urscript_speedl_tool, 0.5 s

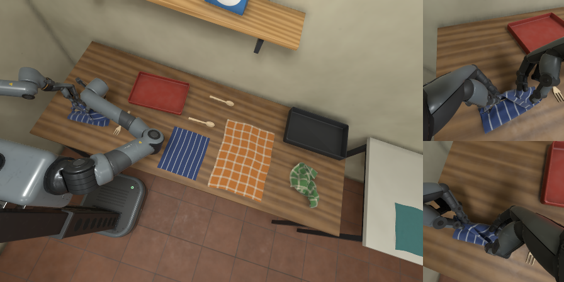R -520 1060 528, -61 64 -46, 25 71 66, 27, tips 17 23 124, 25 67 125, 6 67 124, -13 40 67. L -599 1057 566, 35 80 -49, -25 -43 -87, 0, tips 16 -38 125, 24 -51 125, 6 -48 125, -14 -43 56. Base. Camera 1146, 11 94 33, 99 -11 0

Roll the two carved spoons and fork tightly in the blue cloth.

speedl(in_tool([-0.015, -0.006, 0.007, -0.27, 0.25, -0.04]), a=5) # right
rq_move(190) # right
set_thumb([0.000, 0.004, -0.001]) # right
set_index([0.000, 0.000, -0.001]) # right
set_middle([0.000, 0.000, 0.000]) # right
set_ring([0.000, 0.000, 0.000]) # right
speedl(in_tool([0.000, 0.000, 0.000, 0.00, 0.00, 0.00]), a=5) # left
rq_move(255) # left
set_thumb([0.000, 0.000, 0.000]) # left
set_index([0.000, 0.000, 0.000]) # left
set_middle([0.000, 0.000, 0.000]) # left
set_ring([0.000, 0.000, 0.000]) # left
set_base([0.000, 0.000, 0.000])
